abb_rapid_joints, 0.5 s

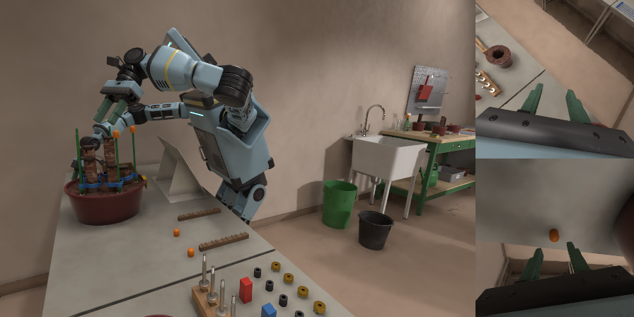R joints 108 31 -116 63 -80 38 0, 677 -247 821, 37 21 -91, -50 87 0, 47. L joints 149 53 -106 104 -106 93 -100, 560 363 1207, 53 37 -76, 56 -83 -1, 46. Torso joints 445. Base. Camera 607 1177 1301, -49 -83 -25, -87 50 4
T_ROB_R: MoveAbsJ [107.8,31.4,-116.4,63.0,-79.6,37.9,0.2], vmax, fine, tool0;
T_ROB_R: g_MoveTo 46.7;
T_ROB_L: MoveAbsJ [149.2,53.0,-105.9,104.3,-105.5,93.1,-100.1], vmax, fine, tool0;
T_ROB_L: g_MoveTo 45.8;
Set_torso [444.6];
Set_base [0.0,0.0,0.0];

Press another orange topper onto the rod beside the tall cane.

T_ROB_R: MoveAbsJ [104.8,29.6,-115.6,59.3,-79.1,36.7,-1.7], vmax, fine, tool0;
T_ROB_R: g_MoveTo 47.3;
T_ROB_L: MoveAbsJ [149.1,53.0,-105.9,104.3,-105.5,93.1,-100.1], vmax, fine, tool0;
Set_base [-0.1,0.0,0.0];
